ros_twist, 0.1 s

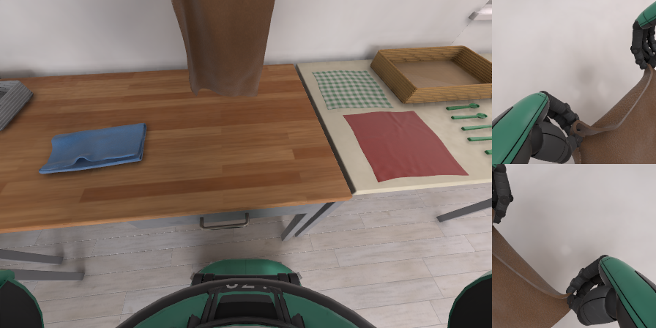R 705 -80 1302, 54 22 -82, 75 31 58, 0, tips 14 48 121, 20 60 126, 4 51 122, -13 52 122, -27 54 109. L 685 126 1312, 55 -20 -81, -76 28 -59, 0, tips 15 -44 122, 23 -60 126, 4 -59 125, -13 -54 122, -27 -55 110. Base. Head 0 49. Camera 138 0 1266, 55 0 -84, 0 -100 0

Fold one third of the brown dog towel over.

right_twist: {linear: {x: 0.011, y: 0.005, z: -0.009}, angular: {x: 0.00, y: -0.04, z: -0.04}}
right_gripper: {position: 0.000}
right_thumb: {thumb_x: 0.000, thumb_y: 0.000, thumb_z: 0.000}
right_index: {index_x: 0.000, index_y: 0.000, index_z: 0.000}
right_middle: {middle_x: 0.000, middle_y: 0.000, middle_z: 0.000}
right_ring: {ring_x: 0.000, ring_y: 0.000, ring_z: 0.000}
right_little: {little_x: 0.000, little_y: 0.000, little_z: 0.000}
left_twist: {linear: {x: 0.013, y: 0.006, z: -0.008}, angular: {x: 0.13, y: -0.04, z: -0.09}}
left_gripper: {position: 0.000}
left_thumb: {thumb_x: 0.000, thumb_y: 0.000, thumb_z: 0.000}
left_index: {index_x: 0.000, index_y: 0.000, index_z: 0.000}
left_middle: {middle_x: 0.000, middle_y: 0.000, middle_z: 0.000}
left_ring: {ring_x: 0.000, ring_y: 0.000, ring_z: 0.000}
left_little: {little_x: 0.000, little_y: 0.000, little_z: 0.000}
cmd_vel: {linear: {x: 0.000, y: 0.000}, angular: {z: 0.00}}
head: {pan: 0.00, tilt: 0.00}
